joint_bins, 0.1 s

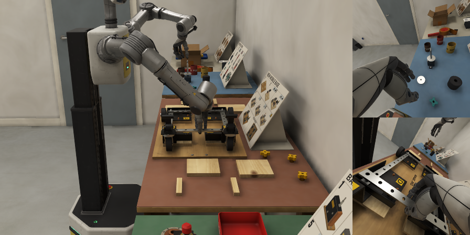R joints 78 85 -119 90 -23 52 64, 502 -407 896, -2 1 -100, -3 100 1, 20, tips 15 31 134, 25 67 135, 7 67 135, -11 67 132. L joints 93 99 -94 118 -95 104 -11, 431 481 1074, 28 4 -96, 62 -77 14, 36, tips 14 -24 134, 25 -77 135, 6 -77 135, -11 -77 131. Torso joints 736. Base. Camera 451 -2018 1508, -3 94 -33, 100 3 -2

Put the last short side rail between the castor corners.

128 128 128 129 127 126 129 12 128 128 128 128 128 128 128 128 128 128 128 128 128 128 128 128 128 128 128 89 128 128 128 128 128 128 128 128 128 128 128 128 128 128 128 128
